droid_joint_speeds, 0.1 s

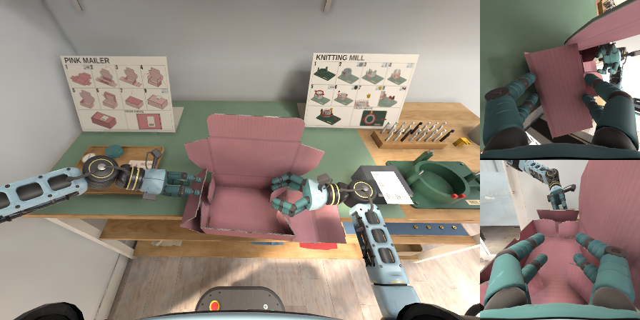R joints -6 17 4 104 -78 87 -173, 386 -104 897, 6 99 -9, 100 -5 2, 44, tips 18 -30 131, 19 30 131, -19 30 131, -19 -29 131. L joints 65 78 -91 118 -52 35 -97, 409 149 891, 16 -80 -58, -30 -60 74, 71, tips 18 44 131, 19 -43 131, -19 -44 131, -19 45 132. Torso joints 677. Base. Head 0 51. Camera 127 1 1372, 63 0 -78, 0 -100 0

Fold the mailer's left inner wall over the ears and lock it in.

[0.00, 0.00, 0.00, 0.00, 0.00, 0.00, 0.00, 0.60, 0.000, 0.000, 0.000, 0.000, 0.000, 0.000, 0.000, 0.000, 0.000, 0.000, -0.012, 0.003, 0.00, 0.00, 0.00, 0.00, 0.00, 0.00, 0.00, 0.36, 0.000, 0.000, 0.000, 0.000, 0.000, 0.000, 0.000, 0.000, 0.000, 0.000, 0.000, 0.000, 0.000, 0.000, 0.000, 0.00, 0.00, 0.00]
